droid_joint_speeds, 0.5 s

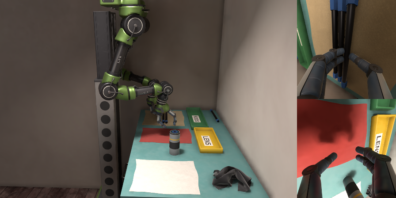R joints -19 -29 123 5 -108 20, 290 -157 888, 41 0 -91, 91 0 41, 45, tips 0 -32 145, 12 30 146, -12 30 147. L joints -16 -41 118 3 -88 14, 225 191 832, 48 -2 -88, -88 3 -48, 10, tips 0 14 145, 12 -13 146, -12 -13 146. Torso joints 740. Base. Camera 242 -1634 1491, -5 96 -28, 100 5 -1

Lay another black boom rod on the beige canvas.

[0.00, 0.00, 0.00, 0.00, 0.00, 0.00, 0.64, 0.000, 0.000, 0.000, 0.000, 0.000, 0.000, 0.000, 0.000, 0.000, 0.01, 0.01, -0.02, 0.00, 0.01, -0.01, 1.00, 0.000, 0.000, 0.000, 0.000, 0.000, 0.000, 0.000, 0.000, 0.000, 0.000, 0.000, 0.000, 0.000]
